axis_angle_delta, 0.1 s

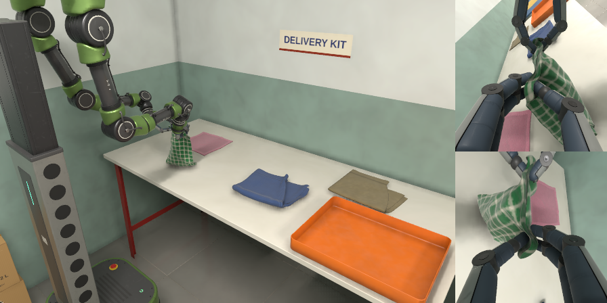R 557 -97 1018, 60 47 -64, 73 0 69, 0, tips 0 -11 145, 12 6 145, -12 4 146. L 562 4 1021, 33 -88 -34, -72 0 -69, 0, tips 0 6 146, 12 -5 147, -12 -5 148. Base. Camera -529 -1392 1704, 67 61 -43, 67 -75 -2

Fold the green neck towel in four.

right position: 2.2 -0.1 1.9; thumb: 0.0 2.6 -1.5; index: 0.0 -1.7 -0.9; middle: 0.0 -2.0 -1.1
left position: 2.2 0.0 2.2; rotation: -0.69 0.72 0.07 0.5; thumb: 0.0 -2.8 -1.8; index: 0.0 2.4 -1.3; middle: 0.0 2.4 -1.4
base: 0.0 0.0 0.0
